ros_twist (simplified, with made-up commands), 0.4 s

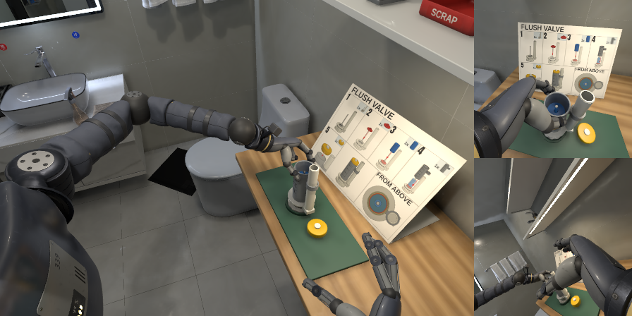R 547 -106 350, -13 99 -5, 89 14 43, 96, tips 15 -12 123, 21 106 124, 4 106 125, -13 107 122, -28 104 102. L 674 267 160, 32 -53 -79, -86 -50 -1, 49, tips 20 -12 125, 25 -76 125, 11 -76 124, -10 -43 56, -22 -42 51. Camera 354 -308 819, 16 71 -68, 96 -28 -7

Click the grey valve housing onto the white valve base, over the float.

right_twist: {linear: {x: 0.000, y: 0.000, z: 0.000}, angular: {x: 0.00, y: 0.00, z: 0.00}}
right_gripper: {position: 0.096}
right_thumb: {thumb_x: 0.000, thumb_y: 0.000, thumb_z: 0.000}
right_index: {index_x: 0.000, index_y: 0.000, index_z: 0.000}
right_middle: {middle_x: 0.000, middle_y: 0.000, middle_z: 0.000}
right_ring: {ring_x: 0.000, ring_y: 0.000, ring_z: 0.000}
right_little: {little_x: 0.000, little_y: 0.000, little_z: 0.000}
left_twist: {linear: {x: 0.002, y: 0.002, z: 0.057}, angular: {x: 0.00, y: 0.00, z: 0.00}}
left_gripper: {position: 0.034}
left_thumb: {thumb_x: 0.000, thumb_y: 0.000, thumb_z: 0.000}
left_index: {index_x: 0.000, index_y: 0.000, index_z: 0.000}
left_middle: {middle_x: 0.000, middle_y: 0.000, middle_z: 0.000}
left_ring: {ring_x: 0.000, ring_y: 0.000, ring_z: 0.000}
left_little: {little_x: 0.000, little_y: 0.000, little_z: 0.000}
